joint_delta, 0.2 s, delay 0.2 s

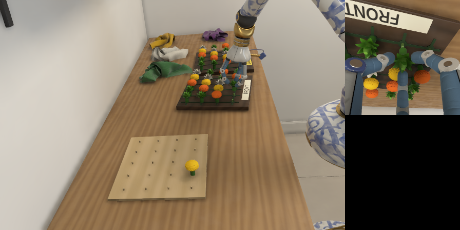R joints 31 35 -22 103 35 41 -138, 430 -342 82, 22 1 -98, 42 90 10, 30, tips 0 -22 146, 20 12 146, -19 12 146. Torso joints 511. Base. Camera 469 1045 663, 14 -88 -45, -99 -10 -11

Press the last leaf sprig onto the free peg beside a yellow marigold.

R509517511505519480480485t500517492i477486487m522487487 B500500500
